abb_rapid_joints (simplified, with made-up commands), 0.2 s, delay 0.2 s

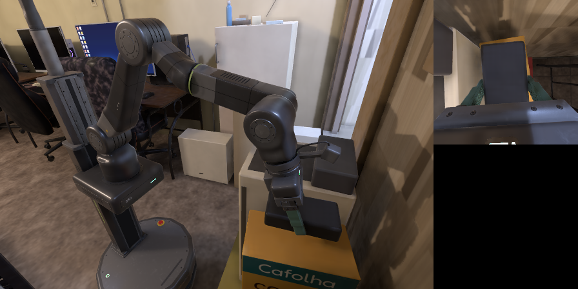R joints -3 49 53 4 58 -12, 776 -16 1047, 35 8 -93, 23 -97 0, 79. Torso joints 482. Camera 813 -373 1419, -49 71 -51, 84 54 -6
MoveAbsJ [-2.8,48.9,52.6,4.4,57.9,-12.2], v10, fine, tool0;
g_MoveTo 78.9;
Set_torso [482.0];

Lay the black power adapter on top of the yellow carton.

MoveAbsJ [-2.5,51.0,54.8,4.7,53.5,-12.8], v50, fine, tool0;
g_MoveTo 72.9;
